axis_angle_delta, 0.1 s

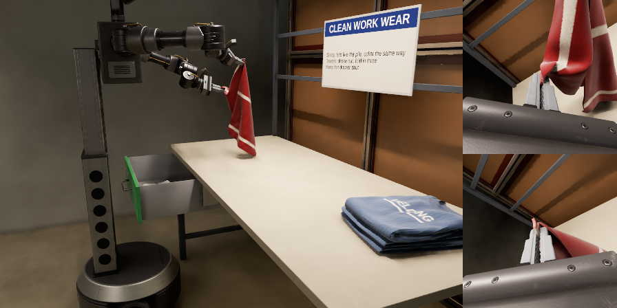R 649 -72 1332, 85 41 -32, 18 -81 -55, 5. L 584 57 1181, 95 -5 -30, -24 -72 -66, 3. Base. Camera 4 -1963 1340, 29 93 -24, 95 -30 -1

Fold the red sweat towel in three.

right position: 0.3 -0.4 0.2; rotation: 0.77 0.26 -0.59 7.7; gripper: 0.0
left position: 0.7 1.3 1.8; rotation: 0.97 -0.04 -0.24 6.3; gripper: 0.5
base: 0.0 0.0 0.0
